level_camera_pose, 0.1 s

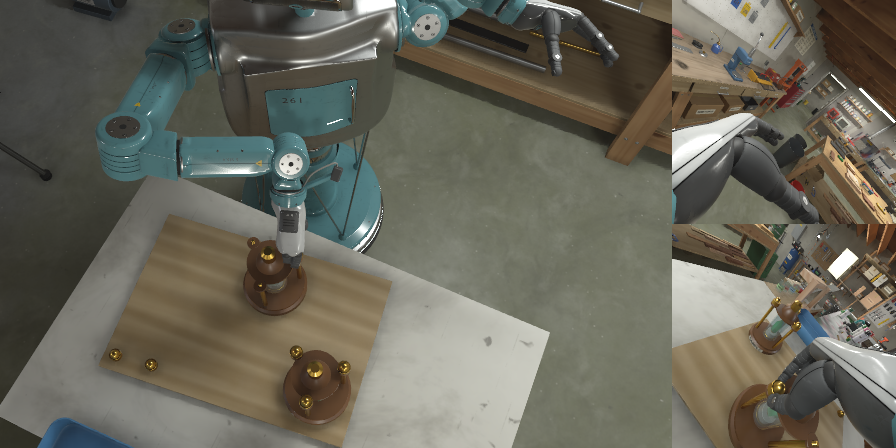R -71 1268 516, 0 100 1, -10 1 -100, 9, tips 15 30 124, 16 64 125, 7 44 64. L 410 938 720, 37 15 -92, -89 -23 -40, 96, tips 15 12 123, 21 -106 124, 4 -106 125. Camera 1437, 0 91 42, 100 0 0
R482817379500600501490501400009t500500500i500500500m500500500 L602734430537515408411477460096t500500500i500500500m500500500

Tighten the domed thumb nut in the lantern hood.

R482817379500600501443500418000t501513496i501489497m500501499
